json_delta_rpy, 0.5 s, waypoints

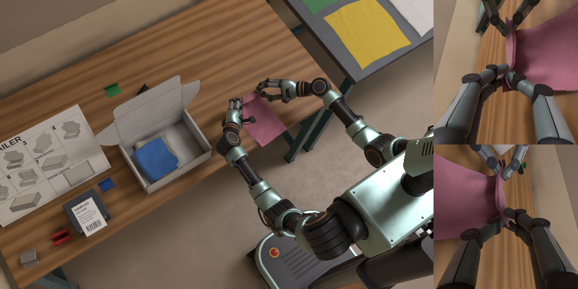R 650 -50 878, 62 66 -41, 56 -1 83, 0, tips 0 -6 146, 12 5 147, -12 5 147. L 651 47 878, 61 -68 -41, -56 0 -83, 0, tips 0 8 145, 12 -3 146, -12 -4 147. Base. Camera 76 652 2476, 28 -25 -93, -56 -83 6

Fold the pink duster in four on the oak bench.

{"right": {"position": {"x": -6.0, "y": -0.3, "z": 0.7}, "rotation": {"roll": -0.1, "pitch": -0.6, "yaw": 0.5}, "thumb": {"thumb_x": 0.0, "thumb_y": 24.0, "thumb_z": -14.3}, "index": {"index_x": 0.0, "index_y": -18.8, "index_z": -9.7}, "middle": {"middle_x": 0.0, "middle_y": -17.7, "middle_z": -9.1}}, "left": {"position": {"x": -6.1, "y": -0.5, "z": 0.5}, "thumb": {"thumb_x": 0.0, "thumb_y": -21.0, "thumb_z": -11.7}, "index": {"index_x": 0.0, "index_y": 16.1, "index_z": -8.0}, "middle": {"middle_x": 0.0, "middle_y": 18.9, "middle_z": -10.1}}, "base": {"forward": 0.2, "left": 0.1, "turn_left": 0.0}}
